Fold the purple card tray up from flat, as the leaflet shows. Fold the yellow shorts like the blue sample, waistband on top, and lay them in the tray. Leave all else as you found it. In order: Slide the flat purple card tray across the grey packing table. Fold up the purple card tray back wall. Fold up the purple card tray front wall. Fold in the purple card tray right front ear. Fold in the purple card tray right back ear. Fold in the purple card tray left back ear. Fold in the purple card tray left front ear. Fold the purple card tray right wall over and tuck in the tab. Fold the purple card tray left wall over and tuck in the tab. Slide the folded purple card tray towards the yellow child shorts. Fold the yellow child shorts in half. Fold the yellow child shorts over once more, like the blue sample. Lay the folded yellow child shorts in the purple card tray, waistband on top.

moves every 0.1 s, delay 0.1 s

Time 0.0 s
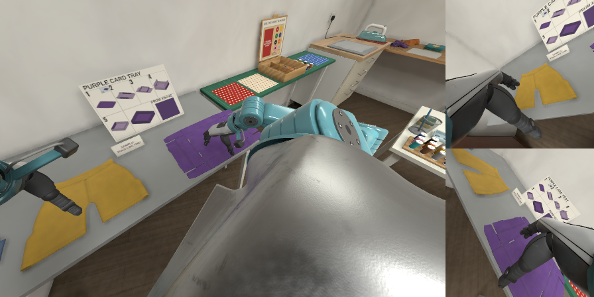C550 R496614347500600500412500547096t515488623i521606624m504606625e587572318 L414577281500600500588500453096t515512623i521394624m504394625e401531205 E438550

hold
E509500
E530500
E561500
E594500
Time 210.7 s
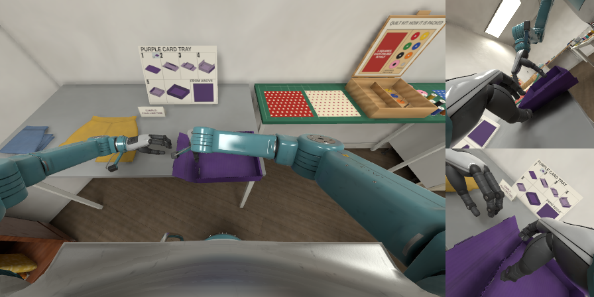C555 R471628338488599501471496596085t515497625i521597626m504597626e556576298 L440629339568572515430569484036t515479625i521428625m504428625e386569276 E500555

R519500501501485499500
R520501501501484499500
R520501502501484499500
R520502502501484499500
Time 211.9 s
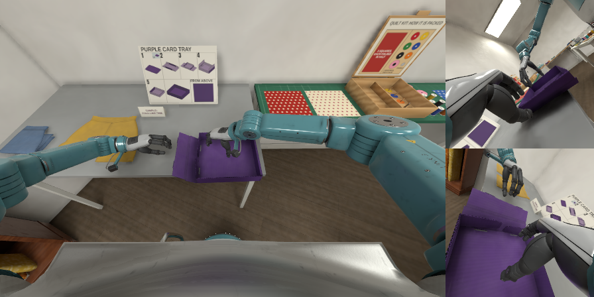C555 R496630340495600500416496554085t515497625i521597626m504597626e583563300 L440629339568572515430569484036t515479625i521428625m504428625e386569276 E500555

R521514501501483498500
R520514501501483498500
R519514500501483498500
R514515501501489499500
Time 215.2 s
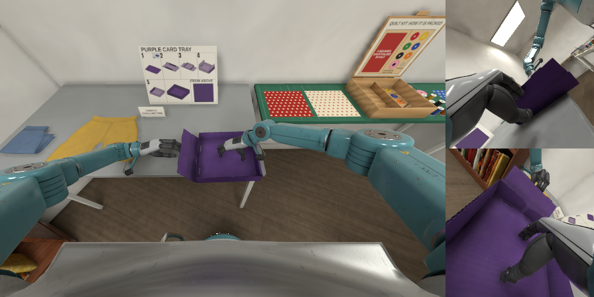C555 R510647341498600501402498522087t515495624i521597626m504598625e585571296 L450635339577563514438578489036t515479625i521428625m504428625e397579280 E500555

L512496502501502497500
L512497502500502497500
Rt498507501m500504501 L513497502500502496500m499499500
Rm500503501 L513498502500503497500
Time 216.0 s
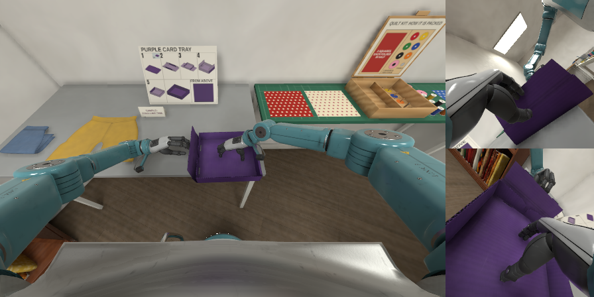C555 R510647341498600501402498522087t515496625i521597626m504599626e585571296 L461631340583555509446584494036t515479625i521429625m504428625e405582284 E500555

Rm500501500 L519502503500504496500
Rt498508500 L519504503500505497500
L516504503500505498500i500499501m500501500
Rm500500501 L513503502
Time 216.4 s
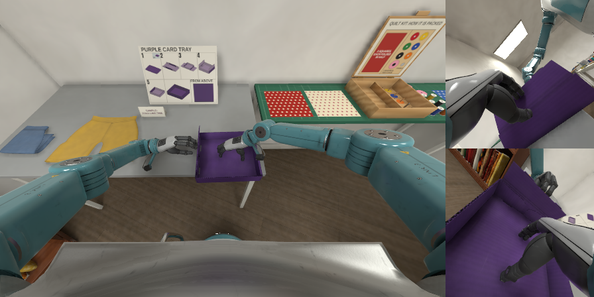C555 R510647341498600501402498522088t515495624i521597626m504599625e585571296 L468632341586550504450586498035t515479625i521429625m504428625e421585289 E500555

Rt497509501 L510503501i500498501
Lm501499500
Rm500499501 Li501495501
Rt498510502
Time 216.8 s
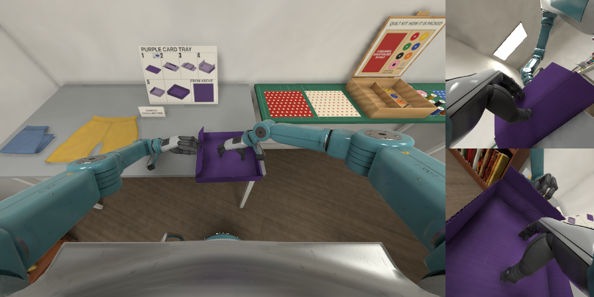C555 R510647341498600501402498522087t515495624i521597626m504598625e585571296 L470632341586550504450587498034t515479625i521431625m504428625e423585289 E500555

Li501494501
hold
Rt498510501 L503502501i500494501
Rm500499501 L504503502500500504500
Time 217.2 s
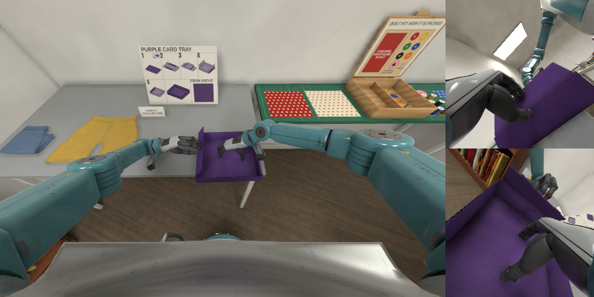C555 R510647341498600501402498522087t515496624i521597626m504598625e585571296 L470632341586550504450586498035t515479625i521429625m505428625e423585289 E500555

L506503501499500508500i500494501
Rt498510501m500498501 L505502501499500510500i500494500
L505502500500500510500i500495500
Rt498510501m500498500 L505502500500500510500m499500500
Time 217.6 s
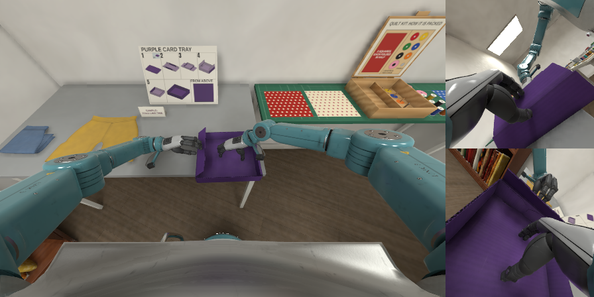C555 R510647341498600501402498522086t515496624i521597626m504598625e585571296 L472633341581559503441581498037t515479625i521426626m505428625e414582288 E500555

L505502500499500510500i500499500e483485502
Rm500497500 L504503501499500511500
L504503501499500511500i500501500m500499501
L503503501500500510500i500503500
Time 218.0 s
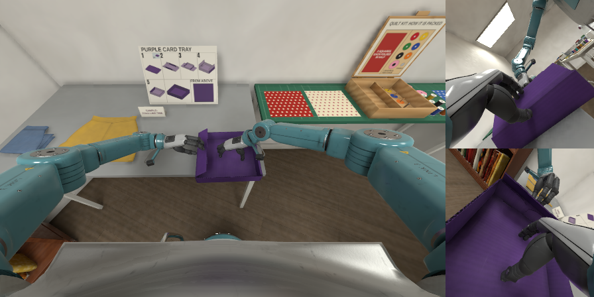C555 R510647341499600501402498522086t515496624i521597626m504598625e584570297 L473633341570571503429570498038t515479625i521424626m504428624e405575289 E500555

L503503501500500509500t500496500
L503504501499500510500t500492498i500505499m500501500
Rm501496501 L503504501499500510500t500493499
Rt499511501 L503505501499500512500t500495499i500502499
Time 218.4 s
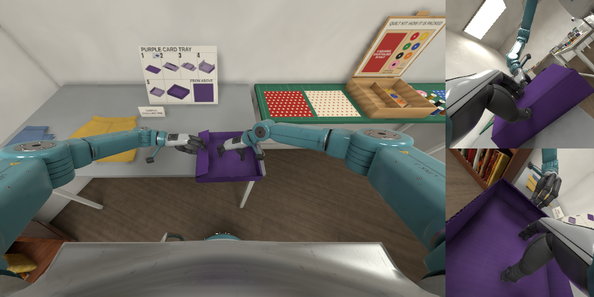C555 R510647341499600501402499522086t515496624i521597626m504598625e584570297 L474634341562579503422562498034t515476624i521428625m504428625e403572290 E500555

L504506501499500513500t500497500
L504507501499500513500t500498500i500499500
L504508501499500512500
Rm501495501 L503510500500500509500
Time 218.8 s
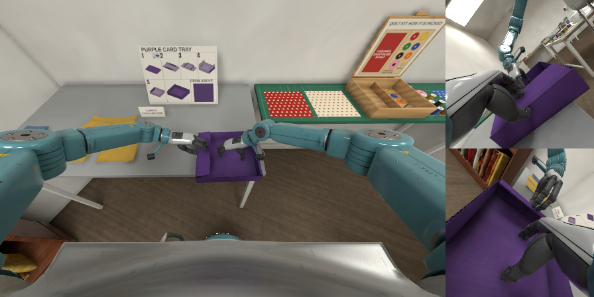C555 R510647341499600501402498522086t515497624i521597626m504598625e584570297 L474635341548588502412548497033t515476624i521428625m504427625e401566292 E500555

L502511500500500506500t500498500
L501511500
L500512500
Rm500495501 L500513501499500497500t500498500
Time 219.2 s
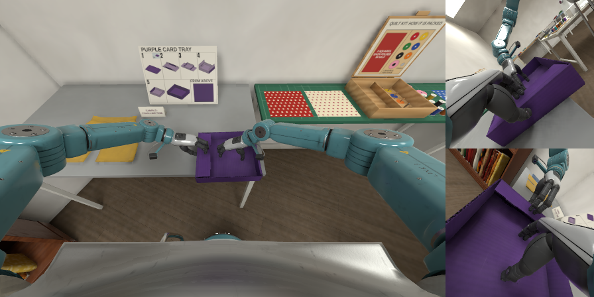C555 R510647341498600501402498522086t515497624i521597626m504598625e584570297 L475638341542591502409542497034t515477624i521428625m504427625e402564293 E500555

L499512501499500494500
Rm500494501 L499509500t500499500m500501501
Rt499509502 L500507500500499499500i500499501
Rt500509502
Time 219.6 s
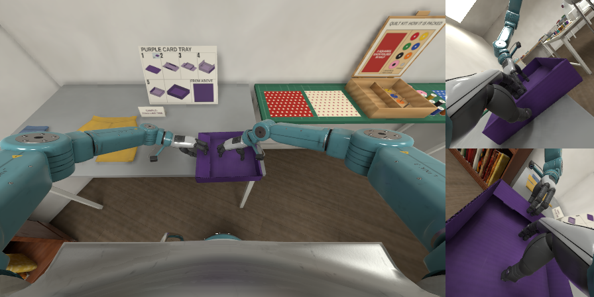C555 R510647341498600501402498522085t515497624i521597626m504598625e584570296 L474641341547588502412547497035t515477625i521427625m504427625e404569292 E500555

hold
Rt500509501 Lt500497500i500501500
L500506500499500505500t501493499i500504499m500504499
L501507500499500510500
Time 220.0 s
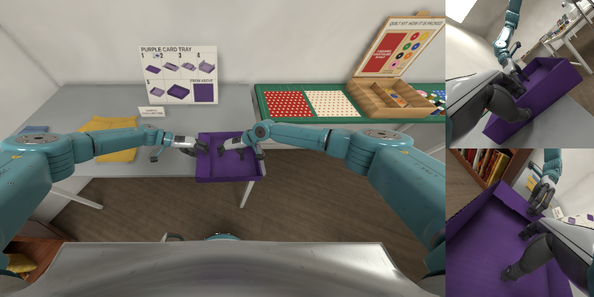C555 R510647341498600501402498522085t515497625i521597626m504597626e584570297 L474641341547588502412547497035t515477625i521427626m504427625e404569292 E500555

L501508500499500513500
L501509500499500513500
L502509500499500513500
Rm501495500 L502508500499500512500
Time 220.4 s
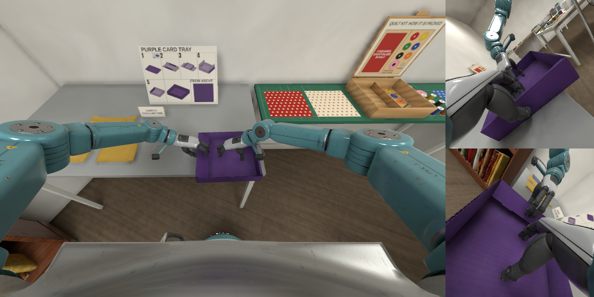C555 R509647341498600501402498522085t515497625i521597626m504597626e584571297 L474642341531595502405531497030t515474624i521429625m504428624e405563295 E500555

Rt500508501 L501506500499500508500
hold
R502509498
hold
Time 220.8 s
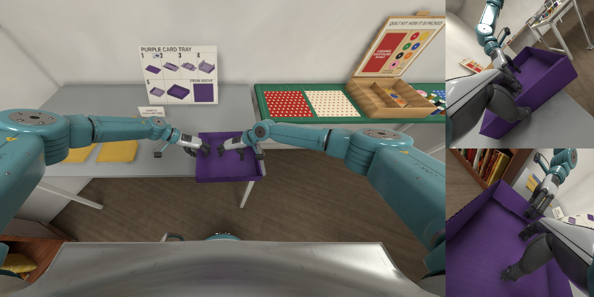C555 R510647341499600501402499522084t515497625i521597626m505596625e584570297 L475643341523597501403523497030t516474624i521429625m504429624e407559298 E500555

L500505500500500502500t500497499
Rt501507501m500497501 L501506500499500506500
L501507500499500511500
L500507500499500513500
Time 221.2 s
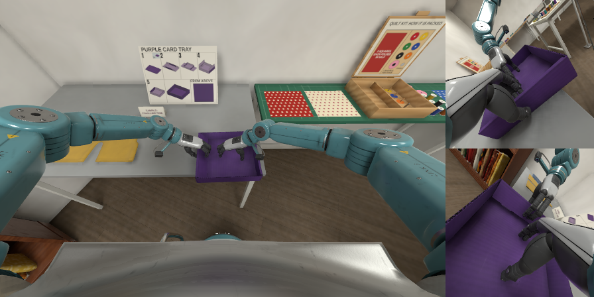C555 R510647341499600501402498522084t515497625i521597626m505596625e584570297 L475644341515599501401515497030t515474624i521429625m504429624e409556300 E500555

Rt501506501 L499507500499500513500
Rt501506500m500498500 L499506500499500513500i500502500
L500505500499500513500m500502500
Rt501505500m499498500
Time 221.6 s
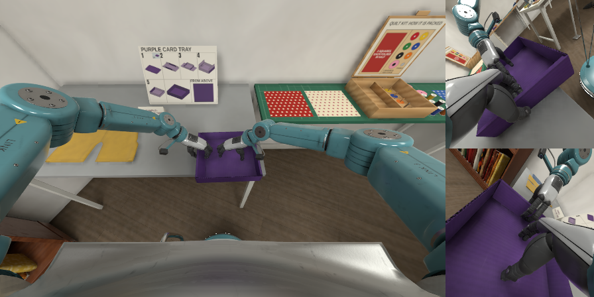C555 R509647341498600501402498522084t515497624i521597626m505596625e584570296 L474645341500600500400500497028t515473623i521429625m504429624e414550303 E500555

L498504500500499504500
Rm499498501 Lt500496500i500503500m500503500
Rt501505501 L498503500500500501500
hold
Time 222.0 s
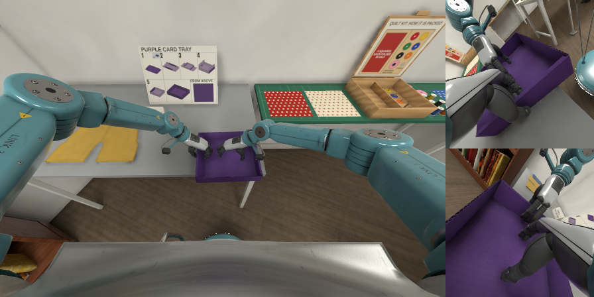C555 R509647341498600501402498521085t515497624i521597626m504596625e584571296 L474645341495600500400495496026t515472624i521431625m504431625e418547305 E500555

Rm500499501 Lt500495499i500505499m500504499
Lt500493499
L498503500500500501500t500492498i499506498m500505499
L498503500500500502500t500491498i499506498e500501500
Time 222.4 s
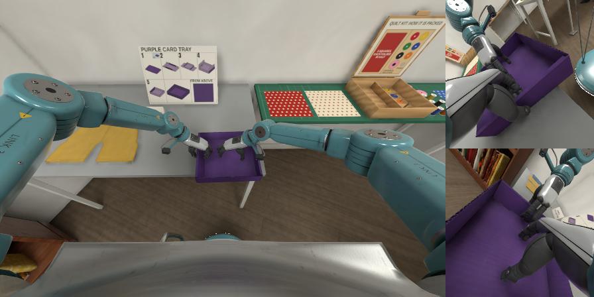C555 R509647341498600501402498521085t515497624i521597626m504596625e584571296 L474645340494600500400494497023t515470624i521432625m504432624e418547305 E500555

Rm500500501 L498503500499500503500t500491497i500507498m500505499e501502500
Rt501505502 Lt501490498i500507499e501501500
L497502500500500502500i500508499m501506499
Rm499500500 Lt501488497i500508498e497501499
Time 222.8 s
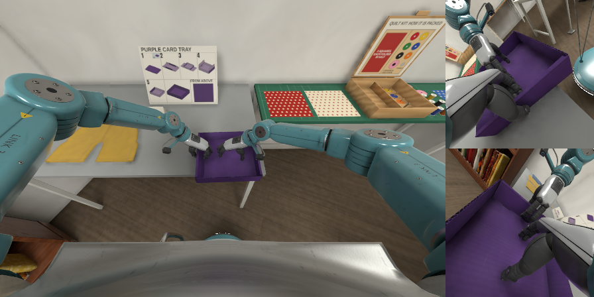C555 R509647341498600501402498522084t515497625i521597626m504596626e584571296 L474645340492600500400492497022t515469624i521433625m504432625e418547305 E500555

L496503500i500509497m500507498
Rt501504500m499501500 L495503500499500500500t501487496i499510497
L495502500499500499500
Rt502503500 L495502501500499498500t501486495i499511497m501508497
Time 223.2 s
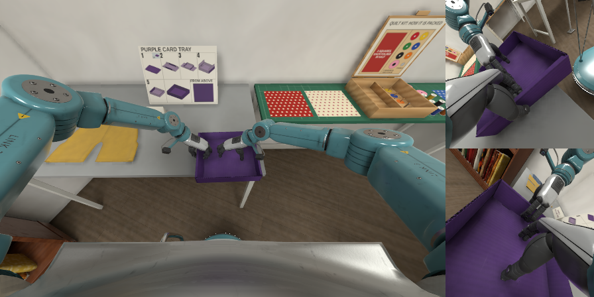C555 R509647341499600501402499521084t515498625i521597626m504596625e584570297 L474645340492600500400492497021t515468624i521433624m504432625e417547305 E500555

L496501501500499496500t501484495i500513497m501510497
L496501501500500495500i500514496
Lt502483495i500515496m500511497
Rm499502501 Lt502482494i499515495m500511496
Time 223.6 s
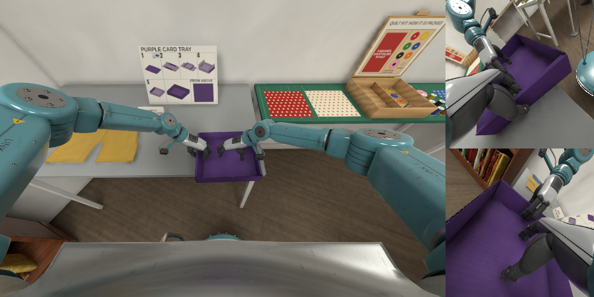C555 R509647341499600501402498521084t515497624i521597626m504596625e584570296 L473645340498600501400498497019t515467623i521433625m504433625e414550303 E500555

Rt502503501 L497501500i499516495
Lt502480493
Rt502502500m499502500
Lt502479492i500517494m501512495
Lt502478491i500518494
hold
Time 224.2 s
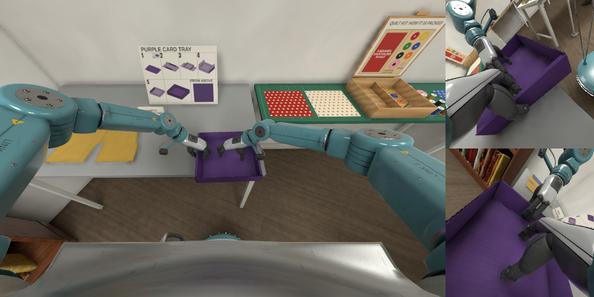C555 R509647341498600501402498521085t515497624i521597626m504597625e584570296 L473645340498600501400498497018t515467623i521434625m504433625e414550303 E500555

Lt503476490i499519493m500513494
Rt501502501m499503501 L496501500499500499500
R502510498 L495500500500500497500
R502511498t501501501 L494500500500500497500
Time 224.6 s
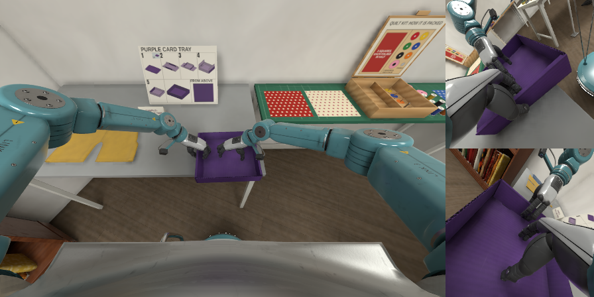C555 R509647341498600501402498521085t515497624i521597626m504597625e584570296 L473645340499600500400499497017t515466623i522434625m504433625e413551303 E500555

R502512498 L494500501500500497500
Rm500502500 L495500501500499497500
L495500501500499497500
Rt501500500 L495499501500500498500
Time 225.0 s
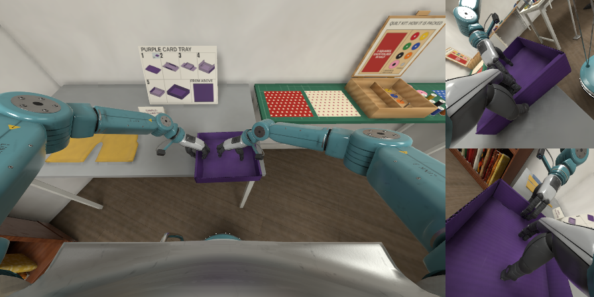C555 R509647341499600501402498521085t516498625i521597626m504598626e584570297 L472645340504600501400504497017t515465623i522434625m504433625e410553301 E500555

Lt502478491i499520492m501514494
R504512497t500500499
Rm499501500
Rt500499499
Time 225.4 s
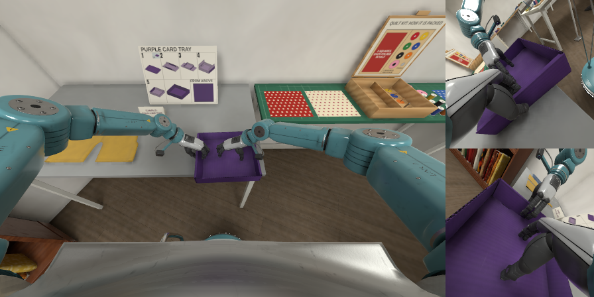C555 R509647341499600501402499522085t516498625i521597626m505598625e584570297 L472645340506600501400506497016t515465623i522434625m505434625e409554300 E500555

hold
Rt500499500
Rm499500501
Lt502484494i499515495m500510496
L499500501499500503500t500494499i499505499m500504499
Rt499500501m499500501 L503501501499500507500t500499500i500501500m500501500
